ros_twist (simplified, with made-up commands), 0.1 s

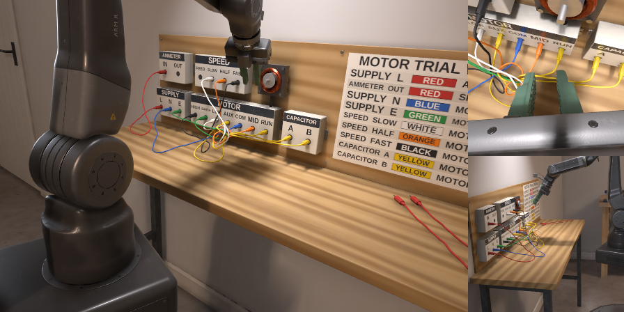R 547 193 1075, 45 36 -82, 60 -80 -1, 23. Base. Camera -32 -545 1187, 55 76 -34, 82 -57 5

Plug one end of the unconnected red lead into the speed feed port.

twist: {linear: {x: 0.094, y: -0.215, z: -0.048}, angular: {x: -0.04, y: -0.01, z: 0.16}}
gripper: {position: 0.023}
cmd_vel: {linear: {x: 0.000, y: 0.000}, angular: {z: 0.00}}
